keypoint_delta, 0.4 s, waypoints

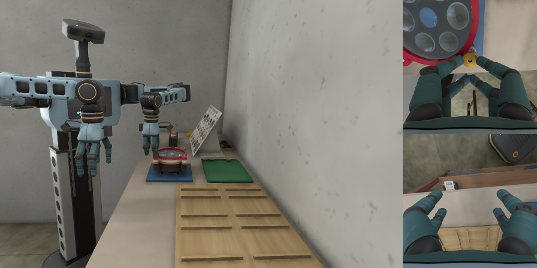R -307 260 634, 2 100 -1, -1 1 100, 87, tips 19 -52 131, 19 52 131, -19 52 131, -19 -52 131. L -198 300 903, 0 100 0, 3 0 -100, 17, tips 18 17 129, 19 -16 131, -19 -5 129, -19 4 129. Base. Camera 422, 1 23 97, 100 -5 0

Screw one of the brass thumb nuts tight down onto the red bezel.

R500500500500500495500500504t500500500i500500500m500500500r500500500 L507500515481499521517499477t500471483i500545466m500538465r500462465
